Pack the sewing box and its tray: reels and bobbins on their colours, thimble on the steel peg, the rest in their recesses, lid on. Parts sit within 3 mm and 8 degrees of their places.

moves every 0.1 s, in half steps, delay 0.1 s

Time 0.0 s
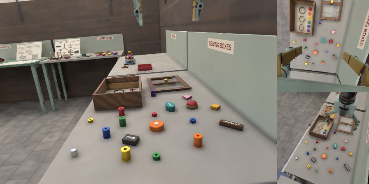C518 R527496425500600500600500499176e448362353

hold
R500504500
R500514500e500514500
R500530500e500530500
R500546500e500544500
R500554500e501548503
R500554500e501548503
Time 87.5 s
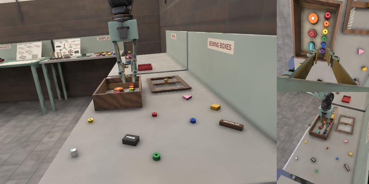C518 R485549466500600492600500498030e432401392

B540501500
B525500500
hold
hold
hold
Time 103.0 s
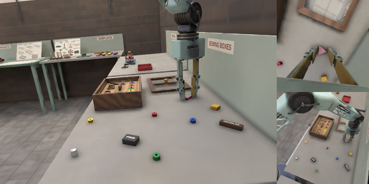C518 R552573457500600500596500529041e474426394

hold
hold
R500496500
R500490500
R500476500
R495464502
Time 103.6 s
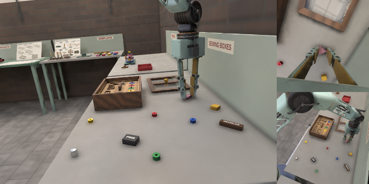C518 R552571457500600500596500529037e474426393

R477444511500502500500
R458434521500504500500
R435432531497506501500
R419448540497508501500
R408460547499510502500
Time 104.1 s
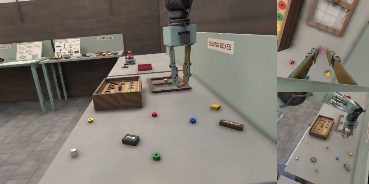C518 R540556463501600500597499525037e463414393

R403470547499510502500
R401478548499510504500
R400482550499510504500
R400484550501510503500
R401484548501510503500
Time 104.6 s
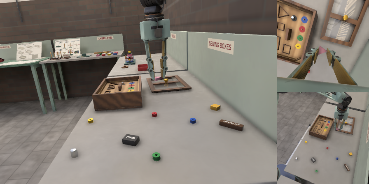C518 R514550475501600500599499516037e447406398

R401486548501510503500
R401486548500510504500
R401484548500510504500
R401486548501510503500
R400492550499510502500
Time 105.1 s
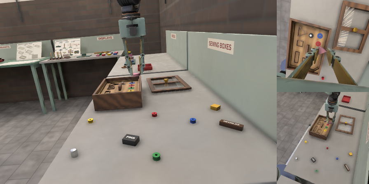C518 R489546487501600500600499506037e432400403

R400498550499508502500
R403508549501508503500
R408520545501508503500
R427538537501506503500
R450548526501504503500
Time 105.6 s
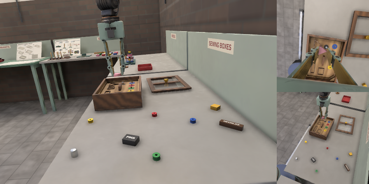C518 R465549498502600499600498499037e420401410

R474548512
R490534505
R500520500
R502510501
hold
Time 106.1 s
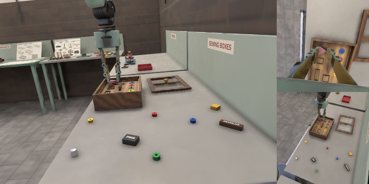C518 R461557500500600500600500498037e420404413

hold
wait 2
R498504499
R498506499
R498508499
R500508500
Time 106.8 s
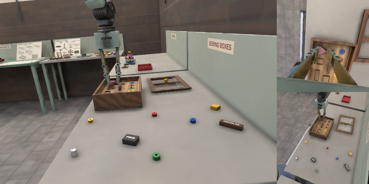C518 R461558500500600500600500498037e420404414

R500510500
R501510498
hold
R500508500
hold
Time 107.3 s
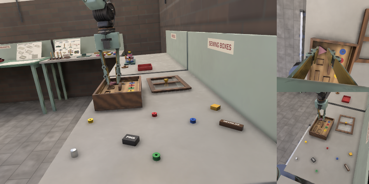C518 R461560500500600500600500498037e420405414

hold
R500500500500500500513
hold
hold
hold
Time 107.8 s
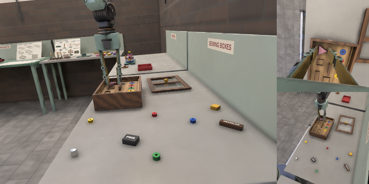C518 R461560500500600500600500498050e420405414

hold
R500496500
R501490498
R501474492
R503462482500498500500
R509456452500492500500
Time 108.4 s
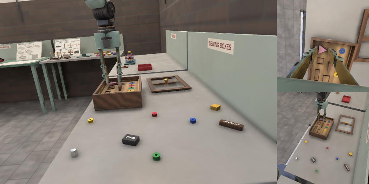C518 R461556498500600500600500499050e420402412

R517460421500486500500
R522472397499480502500
R521482386499472502500
R523494382497468501500
R523498382498466499500
